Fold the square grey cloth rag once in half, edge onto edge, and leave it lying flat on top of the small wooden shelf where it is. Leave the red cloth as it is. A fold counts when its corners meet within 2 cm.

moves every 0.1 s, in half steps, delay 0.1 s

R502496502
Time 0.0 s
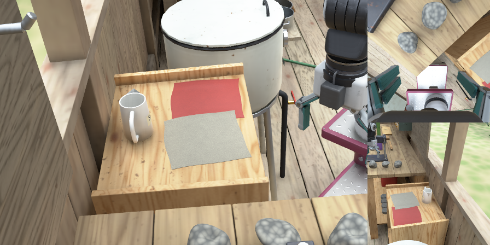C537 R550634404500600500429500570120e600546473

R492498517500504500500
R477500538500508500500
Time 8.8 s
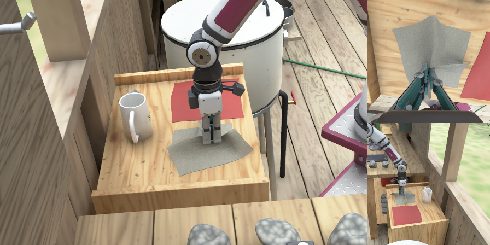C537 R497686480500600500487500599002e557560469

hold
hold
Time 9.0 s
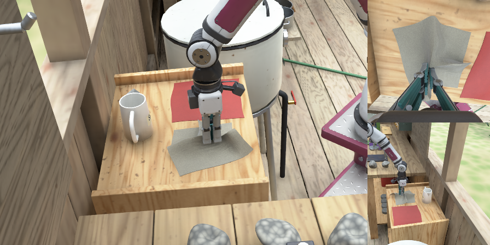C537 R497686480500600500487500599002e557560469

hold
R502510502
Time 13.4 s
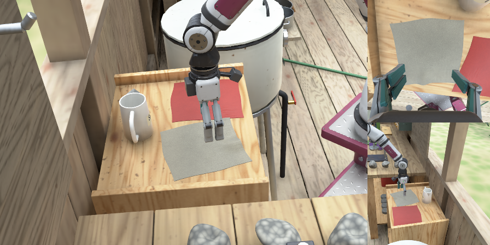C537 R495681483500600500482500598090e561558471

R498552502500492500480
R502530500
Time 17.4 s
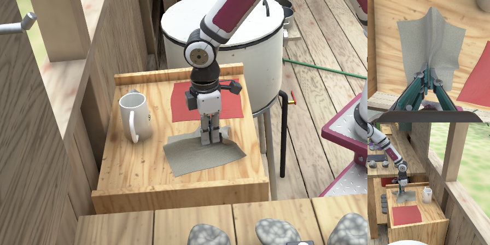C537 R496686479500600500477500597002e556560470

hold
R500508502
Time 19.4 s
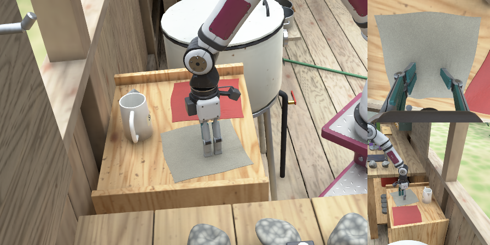C537 R495692481500600499477501597059e552563471

hold
hold
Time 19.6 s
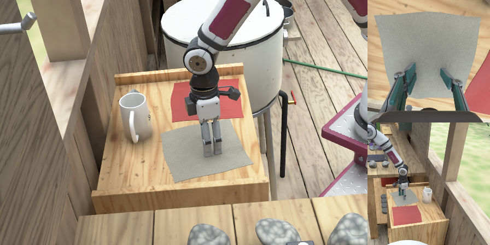C537 R495692482500600499477501597060e551563471

R504490502
R510478503502500500496
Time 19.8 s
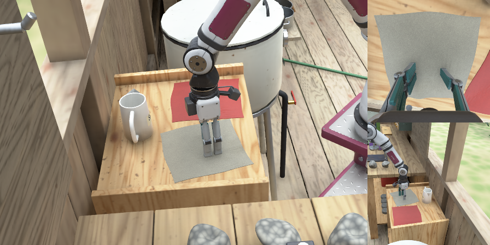C537 R495692482500600499477501597060e551563471

R530470505
R550474506
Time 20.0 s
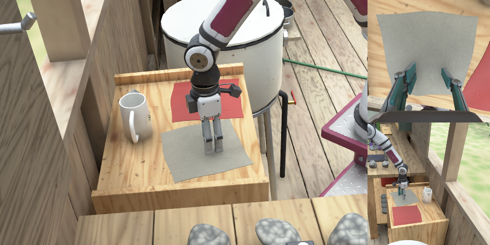C537 R496690482500600500477500597057e553562471

R556490507
R547506508
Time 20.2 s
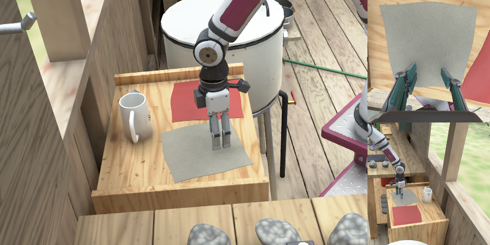C537 R502687483500600500477500597057e558559472

R528516506
R512518503
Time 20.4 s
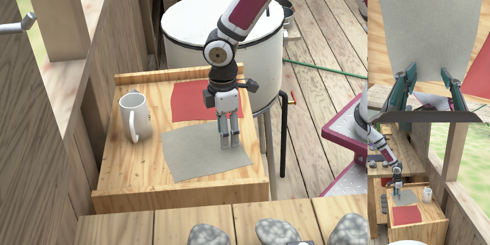C537 R506689483500600500477500597057e560558472

R502516500
R502512500500500500497
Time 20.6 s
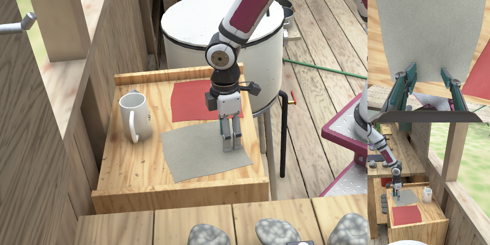C537 R507691483500600500477500597057e559558473

R500506502
R500506502500500500493
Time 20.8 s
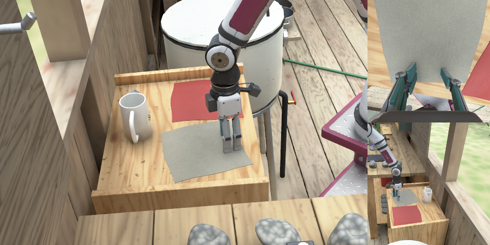C537 R507692483500600500477500597054e558559472

hold
R502506502498500500496
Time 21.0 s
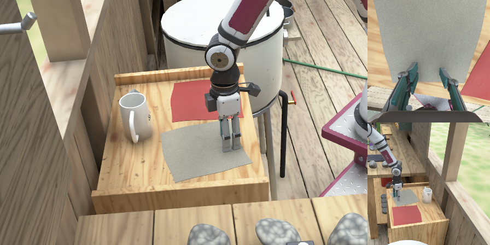C537 R507692484500600500477500597050e558559472

R502506504
R502506504500498500494
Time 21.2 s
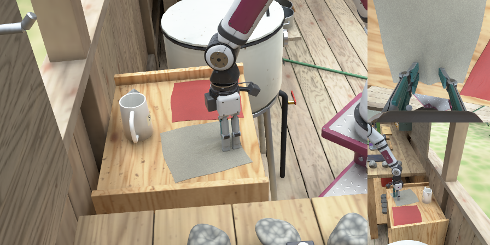C537 R507692484500600500478500597046e558559473

hold
R502506502498500500495
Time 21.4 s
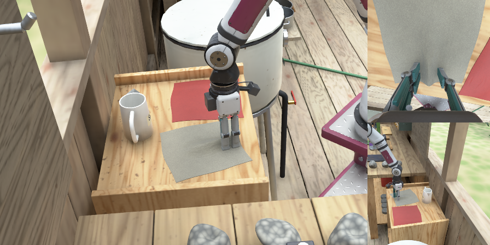C537 R507691484500600500477500597041e558559473

hold
R502506502
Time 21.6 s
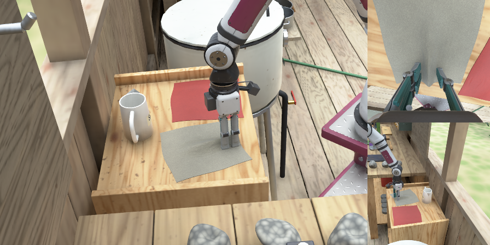C537 R506691485500600500477500597036e558559473

R502506502500500500500
hold
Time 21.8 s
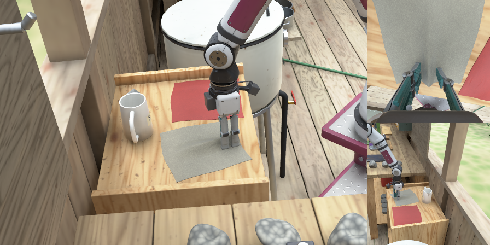C537 R506691485500600500477500597036e558559473

hold
R500494500500500500504
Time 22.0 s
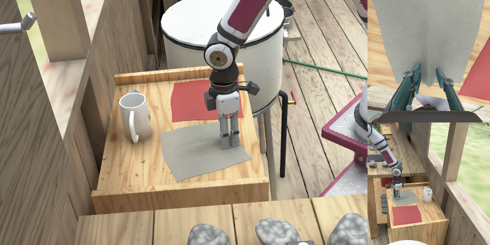C537 R506691485500600500477500597036e558559473

R496484500500500500511
R476480496
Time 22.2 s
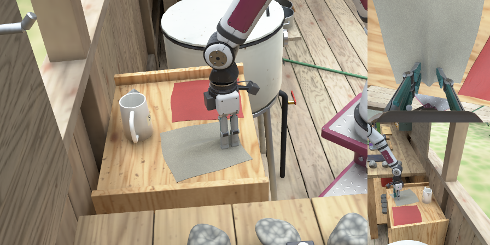C537 R506691485500600500477500597036e558559473

R457484490
R449494488
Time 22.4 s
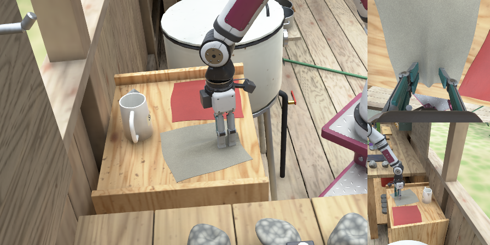C537 R503689484500600500477500597047e558559473

R453502488
R472508494
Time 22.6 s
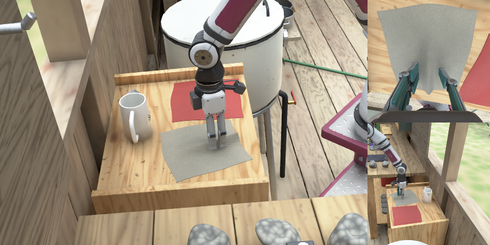C537 R498689483500600500477500597047e555560472

R492512497
R502512500
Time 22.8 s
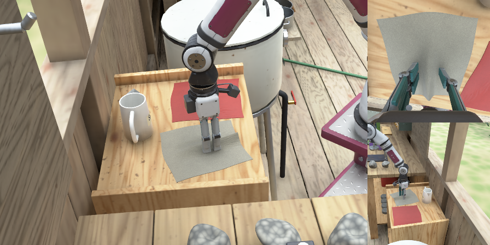C537 R494691482501600500477500597047e552562471

R502510500500500502496
hold
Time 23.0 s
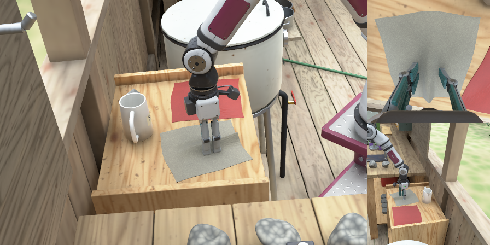C537 R495692482500600500477500597047e552563471

R504506498500500500495
hold
